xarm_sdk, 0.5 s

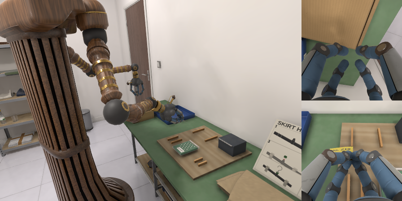R 517 -479 168, 72 -33 -60, -68 -46 -56, 0, tips 0 -10 178, 9 2 178, 1 9 178, -11 0 178. L 770 194 198, 6 5 -100, -63 77 0, 30, tips 0 26 178, 24 0 177, 0 -24 177, -24 0 178. Base. Camera -478 -1098 710, 71 63 -32, 64 -76 -8
right.set_servo_cartesian([516.5, -478.6, 167.9, -137.0, -34.3, -83.6])
right.set_gripper_position(0)
right.move_thumb(0.0, -10.1, 178.3)
right.move_index(9.1, 1.5, 178.1)
right.move_middle(1.4, 8.5, 178.1)
right.move_ring(-10.5, 0.2, 177.8)
left.set_servo_cartesian([770.4, 194.4, 197.9, 179.9, 4.2, -140.8])
left.set_gripper_position(131)
left.move_thumb(0.0, 25.6, 178.3)
left.move_index(23.9, 0.1, 177.4)
left.move_middle(-0.3, -24.1, 177.5)
left.move_ring(-24.2, 0.2, 177.7)
base.move(0.0, 0.0, 0.0)

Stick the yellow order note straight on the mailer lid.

right.set_servo_cartesian([542.2, -353.3, 166.6, -137.2, -33.8, -82.9])
right.move_thumb(3.0, 6.9, 167.3)
right.move_index(-11.0, -5.5, 165.1)
right.move_middle(-2.6, -10.5, 165.1)
right.move_ring(11.5, 3.0, 162.8)
left.set_servo_cartesian([770.4, 194.5, 198.2, 179.9, 4.2, -140.8])
left.set_gripper_position(147)
left.move_thumb(0.0, 26.8, 178.9)
left.move_index(26.4, 0.1, 178.4)
left.move_middle(-0.3, -26.9, 178.5)
left.move_ring(-26.9, 0.2, 178.6)
base.move(-0.2, 0.0, 0.0)
